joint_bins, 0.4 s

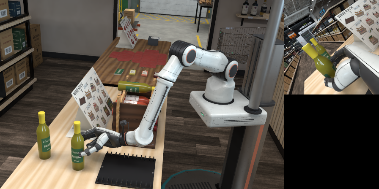R joints -29 63 93 -142 68 -142, 810 221 99, 87 33 -37, 35 -94 -1, 51, tips 21 30 176, 34 103 178, 9 103 177, -14 57 90, -30 56 82. Torso joints 584. Base. Camera 796 1380 897, -20 -89 -41, -98 19 6

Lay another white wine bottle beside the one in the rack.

128 110 139 136 124 122 68 128 130 127 128 125 127 128 125 127 128 129 123 129 129 124 128 128 128 128
